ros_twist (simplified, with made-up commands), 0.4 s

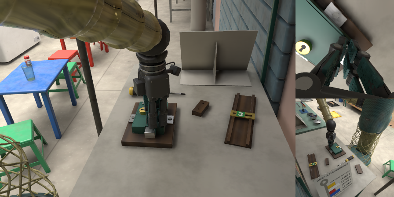R 685 -130 862, 0 -1 -100, 24 -97 1, 8. Camera 638 -699 1276, 4 85 -52, 99 -10 -8

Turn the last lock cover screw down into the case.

twist: {linear: {x: 0.004, y: 0.019, z: 0.000}, angular: {x: -0.03, y: 0.00, z: -1.92}}
gripper: {position: 0.000}
